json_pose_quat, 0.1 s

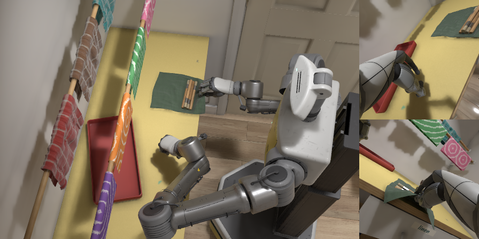R 432 -261 794, 66 5 -75, 75 5 66, 0, tips 19 50 132, 26 61 135, 6 57 134, -11 55 132. L 488 58 814, 0 0 -100, -93 37 0, 10, tips 17 -32 122, 18 -70 123, 7 -47 80, -11 -43 71. Base. Camera 265 745 2441, 13 -46 -88, -96 -27 0
{"right": {"position": [0.432, -0.261, 0.794], "rotation": [0.239, 0.639, 0.683, 0.260], "gripper": 0.000, "thumb": [0.019, 0.050, 0.132], "index": [0.026, 0.061, 0.135], "middle": [0.006, 0.057, 0.134], "ring": [-0.011, 0.055, 0.132]}, "left": {"position": [0.488, 0.058, 0.814], "rotation": [0.001, -0.559, 0.829, 0.001], "gripper": 0.010, "thumb": [0.017, -0.032, 0.122], "index": [0.018, -0.070, 0.123], "middle": [0.007, -0.047, 0.080], "ring": [-0.011, -0.043, 0.071]}, "base": [0.000, 0.000, 0.000]}

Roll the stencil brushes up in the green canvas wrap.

{"right": {"position": [0.438, -0.260, 0.801], "rotation": [0.204, 0.651, 0.698, 0.219], "thumb": [0.020, 0.070, 0.122], "index": [0.023, 0.046, 0.129], "middle": [0.006, 0.053, 0.132]}, "left": {"gripper": 0.011, "thumb": [0.016, -0.033, 0.122], "middle": [0.007, -0.047, 0.079]}}
